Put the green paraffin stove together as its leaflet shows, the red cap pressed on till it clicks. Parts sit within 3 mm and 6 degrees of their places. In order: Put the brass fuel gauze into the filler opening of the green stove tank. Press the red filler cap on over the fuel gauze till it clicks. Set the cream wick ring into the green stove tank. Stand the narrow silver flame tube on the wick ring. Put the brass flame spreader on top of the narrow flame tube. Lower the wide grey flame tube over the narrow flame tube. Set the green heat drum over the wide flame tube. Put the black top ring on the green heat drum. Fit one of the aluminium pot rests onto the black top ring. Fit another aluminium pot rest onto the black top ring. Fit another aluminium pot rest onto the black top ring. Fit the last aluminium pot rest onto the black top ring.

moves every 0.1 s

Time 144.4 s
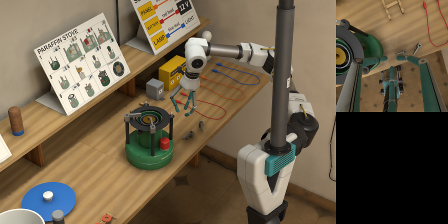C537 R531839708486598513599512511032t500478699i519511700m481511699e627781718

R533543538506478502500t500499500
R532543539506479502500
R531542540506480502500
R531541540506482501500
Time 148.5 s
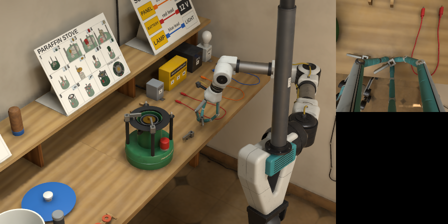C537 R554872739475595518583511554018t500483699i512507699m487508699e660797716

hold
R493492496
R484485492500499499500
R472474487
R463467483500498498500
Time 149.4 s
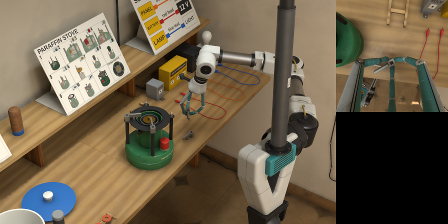C537 R534854730479596516581508558018t500483699i512507699m487508699e638790719

R454453479499497496500
R455453479499496497500
R455454480499496497500
R456454479500496497500
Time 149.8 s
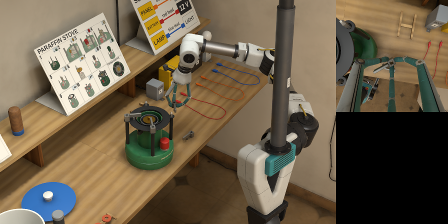C537 R520840724482597514579506560018t500483699i511507699m486508700e619781717

R454454479500496497500t500508498m510491496
R453457478500497497500
R451464478500497498500i494496497m510491495
R452473477500498498500t500509497i494495497
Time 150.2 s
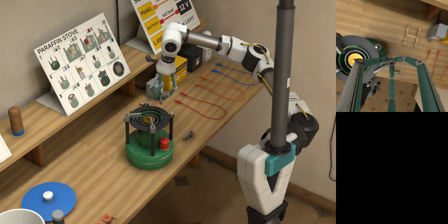C537 R502824716486598513577503564018t500482699i511507699m486507699e599773710

R458484480500498499500
R467494484i494496498
R481502490m511491495
R492505495
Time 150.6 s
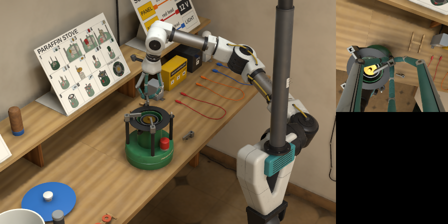C537 R489821711487598512576502566018t500483699i511506698m487507699e586770703

R499504498t499510497
hold
R500500499500500500500
Rm511489495
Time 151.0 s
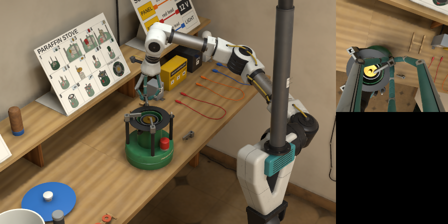C537 R489822711486598512575502566017t500483699i511506698m487508699e586771703

hold
Rt499511497i493495498
R502499499497500499500m512489494
R503500500495500498500i492495497
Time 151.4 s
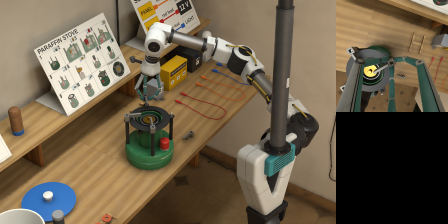C537 R489822711487598511576503566017t500483699i511506699m487507699e586771703

R502503500
R501506500
R500508498
R500510498
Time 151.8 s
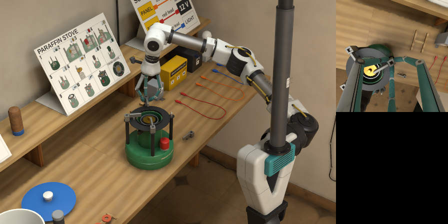C537 R490824711488599508576504565017t500483699i511506698m487507699e585773703

R500511498
R500511499
R500508499
Ri493496498m512488495
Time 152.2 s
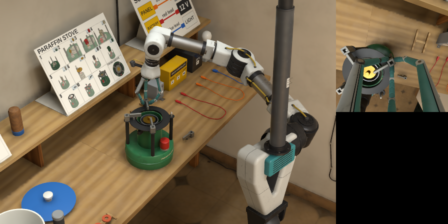C537 R490828711488599508576504565017t500483699i511506698m487507699e586775704

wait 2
Rt500505499i497498499m506494498
Rt500499500i500499500m501500500
Ri501500500m499500500
Rt500499500i501501500m499501500
Rt500498500i502501500m498501500
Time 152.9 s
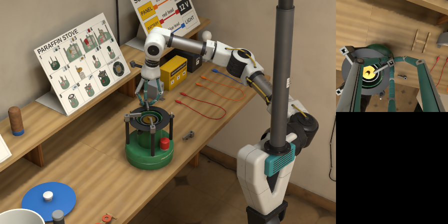C537 R490829711488599508576504565021t500481699i513507699m485509700e586775704

Rt500497500i502502500
Rt500494500i507504500m494503500
Rt500496500i507504500
hold
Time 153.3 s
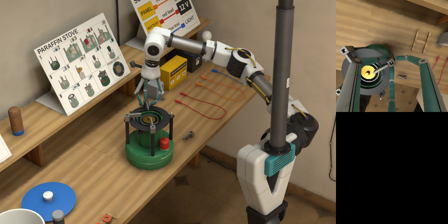C537 R490829711488599508576504565033t500475699i519510699m480511700e586775704

Ri503502501
R500493498
R500484498
R506477500499502500500
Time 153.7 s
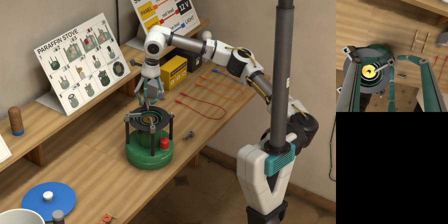C537 R490826711488599508576504565037t500475699i522512700m479512700e585774704

R518475503499506501500
R531486507498511503500
R543504508497517505500
R547523508495523506500
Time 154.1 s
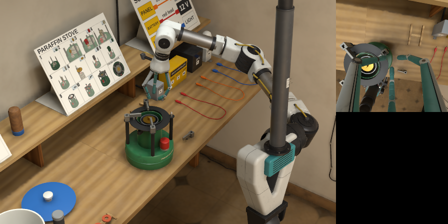C537 R500823713485599507584509553037t500475699i522512700m479512700e595773708

R547537508494527507500e559523526
R543543506493529508500t500501500i499500500
R541546504492530508500
R539547503491530507500
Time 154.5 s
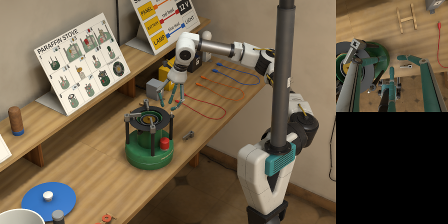C537 R515838716478597506596521520036t500476699i521512700m479512700e617782717

R538548504491529507500
R538548505492526506500m501500500
R539547505493522506500
R538545504494516504500
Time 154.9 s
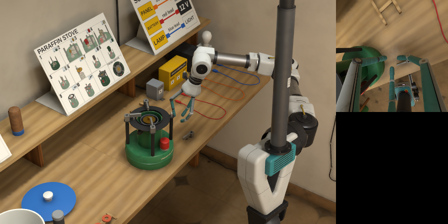C537 R528855718472596504595529488035t500476699i521512700m480512700e635792719

R536542504496509502500
R531536503
R525529503500501500500
R517521501
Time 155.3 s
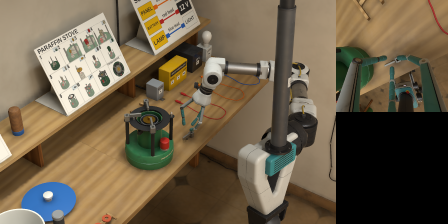C537 R539868720470595503594530482035t500476699i521512700m480512700e648799718

R509514500
R504508499
hold
hold
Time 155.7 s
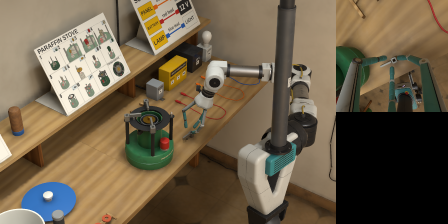C537 R541871720471596504594529482035t500476699i521512700m480512700e651800718

hold
R501506498
R501514497
R502520497
R501521498e501506500
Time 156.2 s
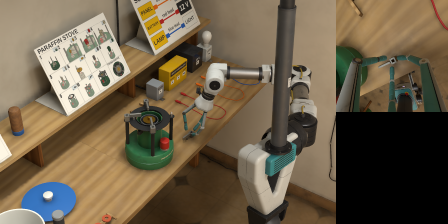C537 R541875720471596503594529482035t500476699i521512700m480512700e651802718

R500514499
R500506499
hold
Rt500502500i497498500m503498500
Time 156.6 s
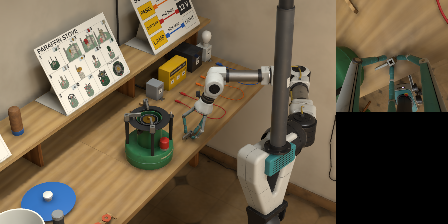C537 R541879720471596504594529482035t500476699i521512700m480512700e651802718

Rt500504500i495497500m504497500
Rt500504500i495497500m504497500
Rt500504500i495497500m505497500
R500499498t500504500i495497500m505498500
